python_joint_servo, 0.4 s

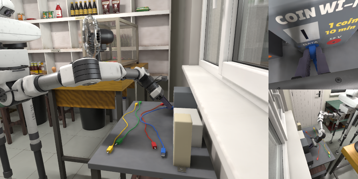R joints 4 105 -104 83 -115 71 84, 857 354 789, 66 3 -75, 6 -100 1, 14. Torso joints 450. Base. Camera 927 -535 1095, -28 93 -23, 96 28 -3
arm.servo_j([0.067, 1.836, -1.807, 1.455, -2.010, 1.236, 1.467])
arm.gripper.move(0.014)
torso.move(0.450)
base.move(0.000, 0.000, 0.000)

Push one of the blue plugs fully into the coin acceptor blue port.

arm.servo_j([0.069, 1.836, -1.809, 1.457, -2.023, 1.231, 1.474])
arm.gripper.move(0.032)
